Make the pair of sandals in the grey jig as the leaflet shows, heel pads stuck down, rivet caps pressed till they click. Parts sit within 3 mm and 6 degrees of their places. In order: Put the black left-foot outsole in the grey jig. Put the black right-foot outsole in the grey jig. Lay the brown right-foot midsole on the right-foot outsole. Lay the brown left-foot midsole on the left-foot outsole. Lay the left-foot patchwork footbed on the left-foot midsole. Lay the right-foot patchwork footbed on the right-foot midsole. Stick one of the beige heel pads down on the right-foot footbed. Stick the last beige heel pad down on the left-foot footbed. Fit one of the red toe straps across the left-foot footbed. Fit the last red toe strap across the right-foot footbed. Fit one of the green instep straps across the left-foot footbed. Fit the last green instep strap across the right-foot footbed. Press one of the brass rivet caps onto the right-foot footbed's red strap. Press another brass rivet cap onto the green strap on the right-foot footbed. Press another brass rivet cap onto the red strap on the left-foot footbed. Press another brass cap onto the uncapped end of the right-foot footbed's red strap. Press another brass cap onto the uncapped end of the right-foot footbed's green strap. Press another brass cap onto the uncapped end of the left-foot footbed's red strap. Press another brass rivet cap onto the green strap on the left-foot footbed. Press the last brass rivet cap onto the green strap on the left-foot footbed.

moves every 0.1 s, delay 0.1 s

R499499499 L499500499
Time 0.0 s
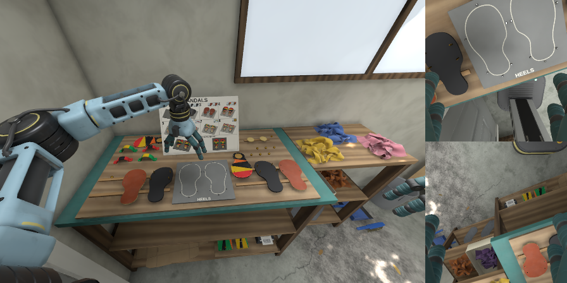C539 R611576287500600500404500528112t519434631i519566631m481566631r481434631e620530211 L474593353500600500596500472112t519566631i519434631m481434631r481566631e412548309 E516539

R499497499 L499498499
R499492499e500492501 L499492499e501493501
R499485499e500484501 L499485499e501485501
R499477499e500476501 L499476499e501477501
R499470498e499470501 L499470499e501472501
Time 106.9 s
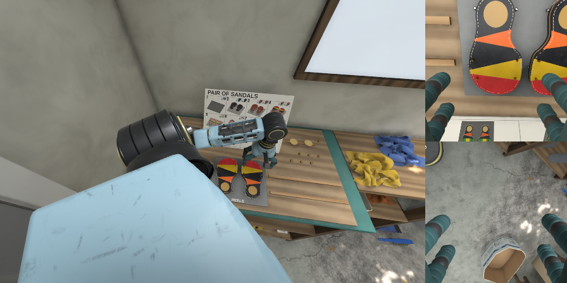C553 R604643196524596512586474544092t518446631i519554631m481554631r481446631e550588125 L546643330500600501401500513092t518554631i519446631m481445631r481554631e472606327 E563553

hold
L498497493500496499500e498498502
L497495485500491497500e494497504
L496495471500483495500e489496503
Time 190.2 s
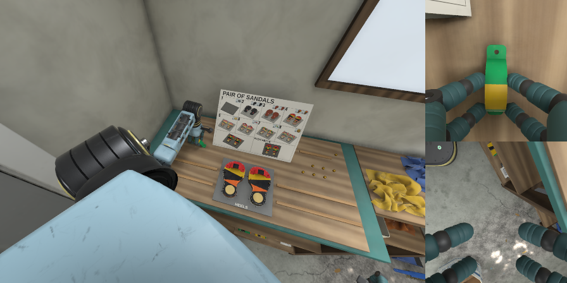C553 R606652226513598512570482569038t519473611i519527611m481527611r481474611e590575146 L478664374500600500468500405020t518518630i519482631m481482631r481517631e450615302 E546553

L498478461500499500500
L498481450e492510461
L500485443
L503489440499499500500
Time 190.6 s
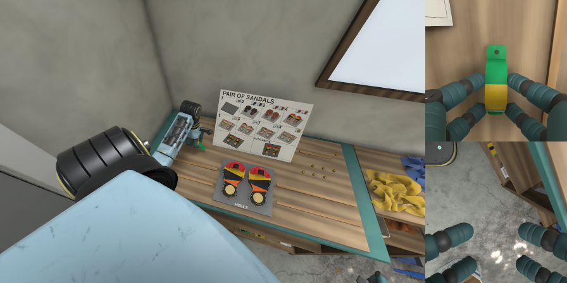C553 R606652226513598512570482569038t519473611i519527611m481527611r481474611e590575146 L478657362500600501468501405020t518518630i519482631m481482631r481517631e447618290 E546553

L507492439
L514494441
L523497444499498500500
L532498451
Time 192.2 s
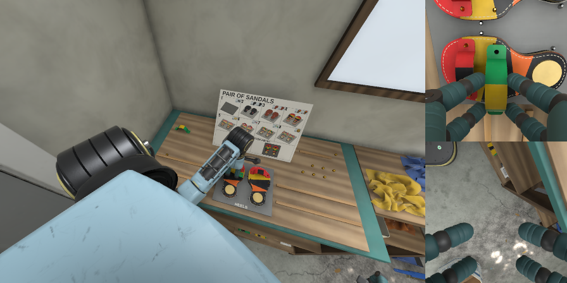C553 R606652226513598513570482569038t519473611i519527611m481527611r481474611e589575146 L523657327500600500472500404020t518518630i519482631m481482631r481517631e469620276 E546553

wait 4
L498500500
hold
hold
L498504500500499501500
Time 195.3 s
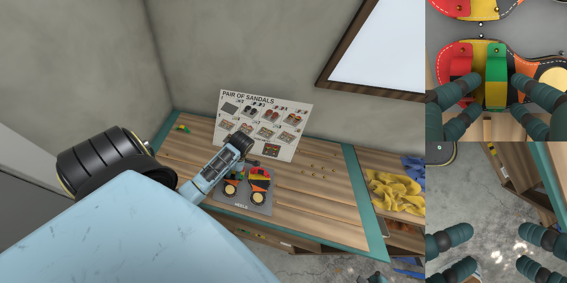C553 R606652226513598513570482569038t519473611i519527611m481527611r481474611e589575147 L523660328499600500473500404030t518522631i519477631m481477631r481523631e469620276 E546553

L477483523
L467486534
L459490543
L454494549
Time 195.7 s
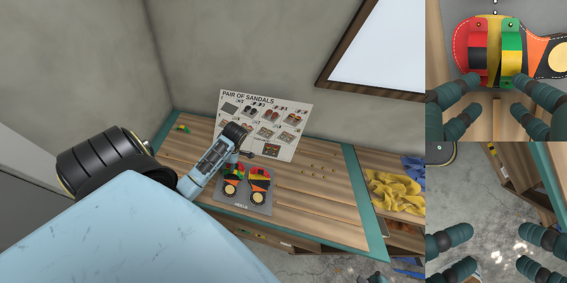C553 R606652226513598513570482569038t519473611i519527611m481527611r481474611e589575147 L514656337499600500473500404031t518523631i519476631m481477631r481523631e466620281 E546553

L451497551
L450498552
L450498553
L450498553
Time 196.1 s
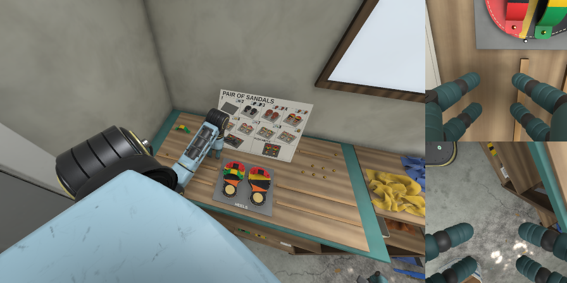C553 R606652226513598513570482569038t519473611i519527611m481527611r481474611e590575146 L501655351499600500473499404031t518523631i519476631m481477631r481523631e462620288 E546553

L449499553
L449499552
L450499552501500499500
L450499552
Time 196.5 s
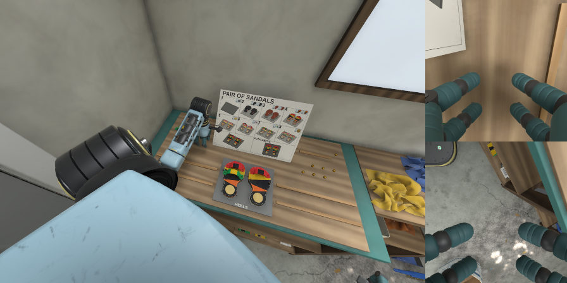C553 R606652226513598513570482569038t519473611i519527611m481527611r481474611e590575146 L483655370499600499473499404031t518523631i519476631m481477631r481523631e456616301 E546553

L450499552
L450498552
L450499552
L450499551
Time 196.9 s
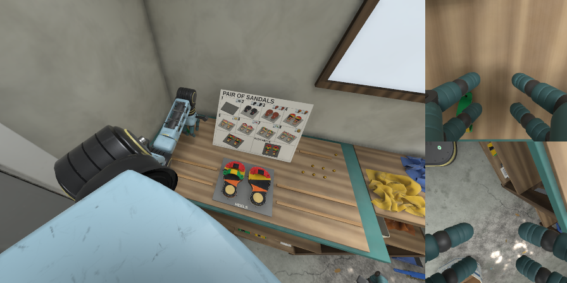C553 R606652226513598513570482569038t519473611i519527611m481527611r481474611e590575146 L468655387500600499473499404031t518523631i519476631m481477631r481523631e451609313 E546553

L454500547
L459502541
L470505530
L481508518
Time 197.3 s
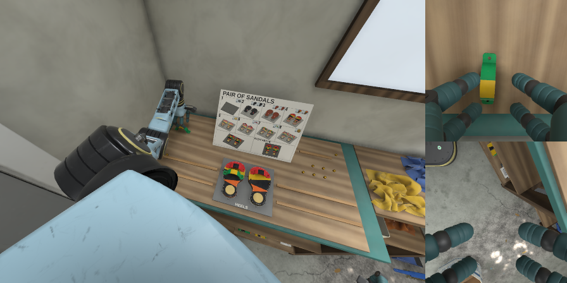C553 R606652226513598513570482569038t519473611i519527611m481527611r481474611e590575146 L455656400500600499473499404031t518523631i519476631m481477631r481523631e450599324 E546553

hold
L496504502
hold
hold
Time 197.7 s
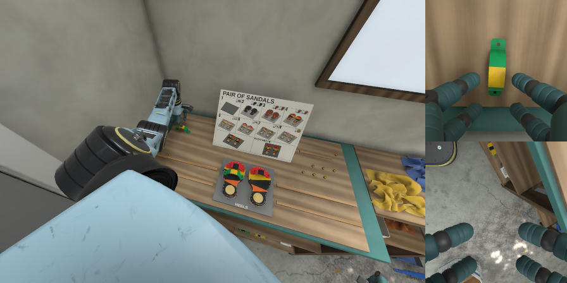C553 R606652226513598512570482569038t519473611i519527611m481527611r481474611e590575146 L452658403500600500473500404031t518523631i519476631m481477631r481523631e450597326 E546553

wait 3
L500499499
L501499499
hold
hold
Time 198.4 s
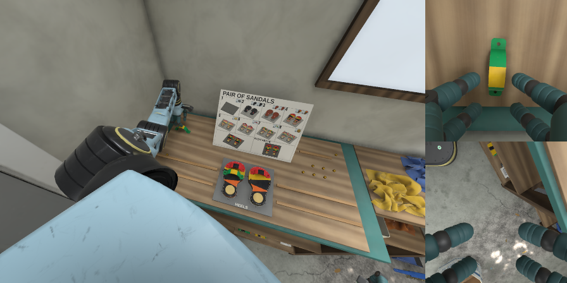C553 R606652226513598512570482569038t519473611i519527611m481527611r481474611e590575146 L453658403499600500473500404031t518523631i519476631m481477631r481523631e450597326 E546553

hold
L500504498500502500500
L501510497500504499500
L501517497500505499500
L501522498
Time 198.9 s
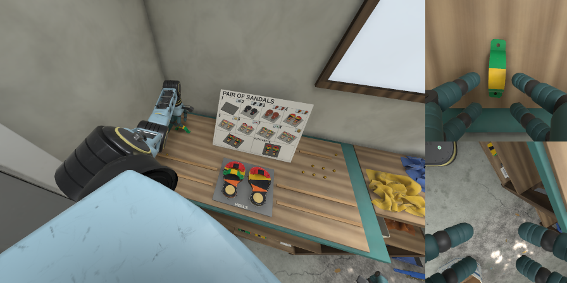C553 R606652226513598512570482569038t519473611i519527611m481527611r481474611e590575146 L453660402500600500471500404031t518523631i519476631m481477631r481523631e450598326 E546553

L501521498500503500500
L500518499
L500513499
L499509499
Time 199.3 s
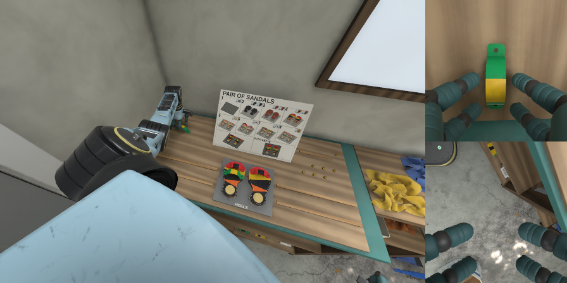C553 R606652226513598512570482569038t519473611i519527611m481527611r481474611e590575146 L453666402500600500468500405031t518523631i519476631m481477631r481523631e451597327 E546553

L499505499
L500502499
hold
hold
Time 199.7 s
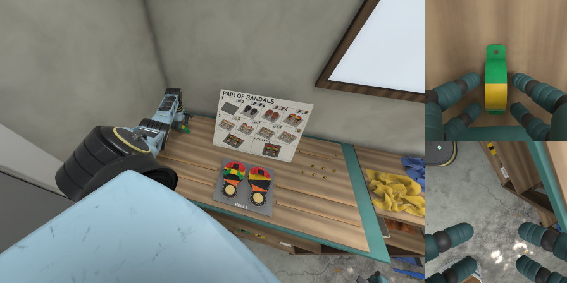C553 R606652226513598512570482569038t519473611i519527611m481527611r481474611e590575146 L453668402500600500467500405031t518523631i519476631m481477631r481523631e452596327 E546553

hold
Lt500496501i500506500m500505500r500494500
hold
Lt500496500i500506500m500505500r500494500
Li500503499r500497499
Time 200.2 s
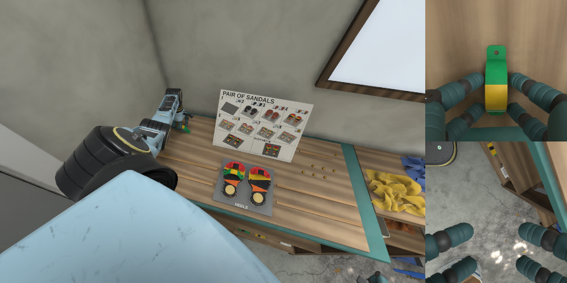C553 R606652226513598512570482569038t519473611i519527611m481527611r481474611e590575146 L453668402500600500467500405023t518520631i519481631m481481631r481518631e452596327 E546553

Lt500496499i500505499m500504499r500495499
Lr500495498
Li500504499m500504499
L499497499
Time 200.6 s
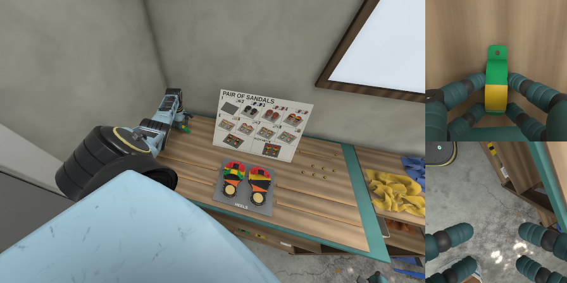C553 R606652226513598512570482569038t519473611i519527611m481527611r481474611e590575146 L453668402500600500467500405019t518518631i519483631m481482631r481517631e452597327 E546553

L499493499m500504499
L499487499
L500481498r500497499
L502473496500501500500
